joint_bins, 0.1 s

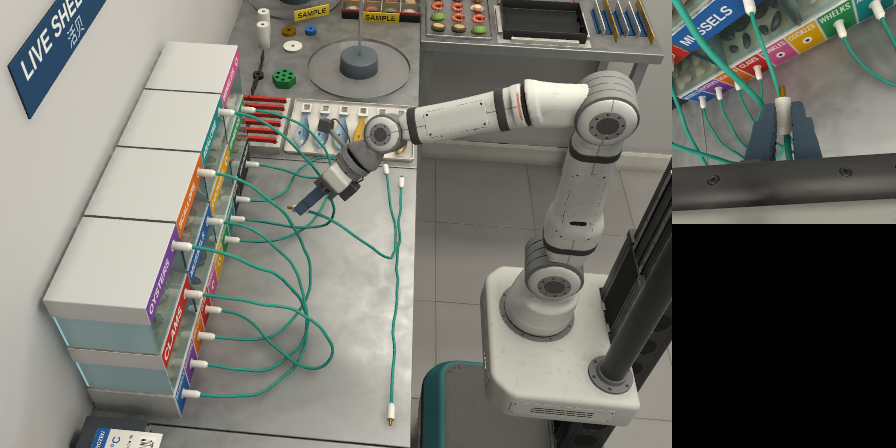R joints 5 -4 117 36 29 -12, 576 18 222, 68 22 -70, -16 -89 -43, 12. Torso joints 377. Base. Camera 423 950 1181, 6 -68 -73, -99 -10 1

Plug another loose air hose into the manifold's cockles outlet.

130 139 124 136 122 122 1 128 128 128 128
